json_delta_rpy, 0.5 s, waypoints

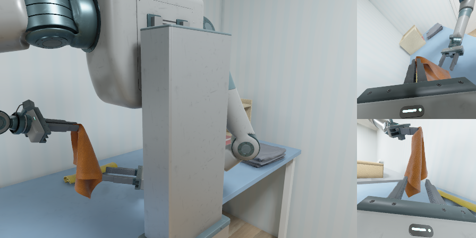R 339 -21 128, 64 76 14, 77 -64 0, 62. L 392 75 329, 16 -95 -25, -84 0 -54, 5. Base. Camera -522 437 563, 69 -69 -22, -71 -71 1

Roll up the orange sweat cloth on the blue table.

{"right": {"position": {"x": 10.7, "y": 14.1, "z": -1.2}, "rotation": {"roll": -0.1, "pitch": 0.1, "yaw": -0.5}}, "left": {"position": {"x": -0.3, "y": -1.1, "z": 0.2}, "rotation": {"roll": 0.3, "pitch": -0.4, "yaw": 0.0}}, "base": {"forward": 0.3, "left": -0.6, "turn_left": 0.0}}
